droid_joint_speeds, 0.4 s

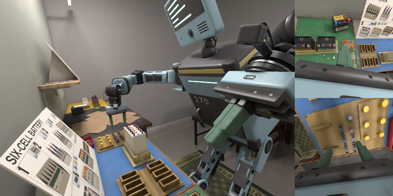R joints 123 57 -102 102 -88 82 -45, 505 -323 83, 0 0 -100, 100 0 0, 66. L joints 142 82 -95 128 80 -66 36, 496 342 285, 69 -17 -70, -24 -97 0, 0. Torso joints 406. Base. Camera 675 485 408, -41 -88 -22, -89 44 -10

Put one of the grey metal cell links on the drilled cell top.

[-0.17, -0.02, -0.04, -0.04, -0.12, -0.16, 0.00, 0.40, 0.00, 0.00, 0.00, 0.00, 0.00, 0.00, 0.00, 1.00, 0.000, 0.000, 0.000, 0.000]
